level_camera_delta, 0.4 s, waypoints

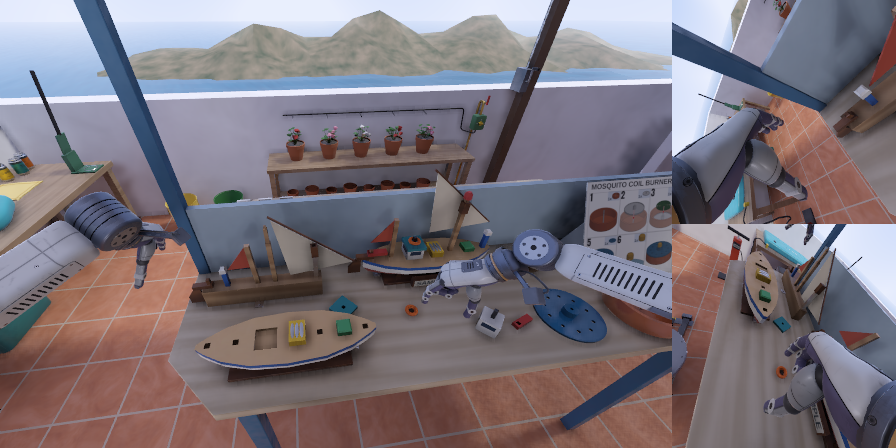R 253 528 373, -9 99 -5, -94 -7 34, 54, tips 15 0 125, 15 94 125, 6 44 74, -10 40 66, -21 39 60. L -423 446 430, -32 95 -6, 15 -1 -99, 96, tips 15 12 123, 21 -106 124, 4 -106 125, -13 -107 122, -28 -104 102. Base. Camera 642, 0 61 79, 100 0 0

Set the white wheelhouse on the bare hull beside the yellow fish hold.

R644530525469533508501t500500500i500500500m500500500r499500500l500500499 L500500500 B500500500
